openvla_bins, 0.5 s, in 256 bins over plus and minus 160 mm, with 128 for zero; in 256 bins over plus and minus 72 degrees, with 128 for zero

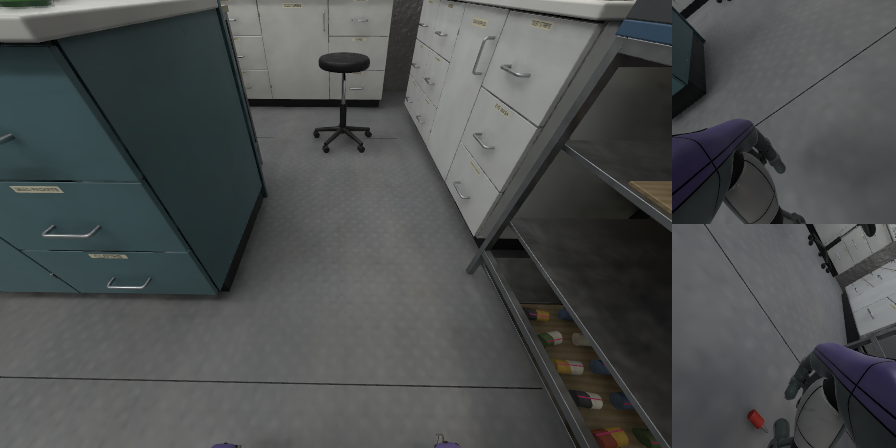R 277 590 594, 37 65 66, -3 -70 71, 13, tips 17 27 107, 18 67 108, 6 43 75, -10 40 66. L -230 565 534, 0 87 50, 0 50 -87, 33, tips 15 -14 125, 15 -79 125, 6 -44 74, -10 -40 66. Base. Head 0 45. Camera 889, 0 -71 -70

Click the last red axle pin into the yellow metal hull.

130 134 135 128 128 128 36 128 128 128 128 128 128 128 128 128 128 128 128 128 128 128 128 128 128 88 128 128 128 128 128 128 128 128 128 128 128 128 128 128 128 128 128
